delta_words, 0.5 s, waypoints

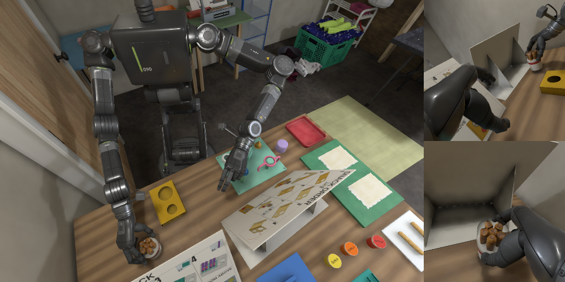R -252 743 86, 48 85 -24, -16 -19 -97, 66, tips 15 10 124, 23 97 127, 6 84 125, -10 40 58, -22 40 53. L 17 680 300, -36 83 -43, 21 52 83, 82, tips 15 3 123, 21 -95 126, 4 -94 125, -10 -38 59, -21 -37 54. Base. Camera 830, -3 81 58, 100 4 0

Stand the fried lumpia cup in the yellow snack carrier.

R up 42 tipaway 0 close 14t500514499i500499500m500493499r500500500l500501498 L right 0 open 1t500500500r500500500l500500500 B500500500
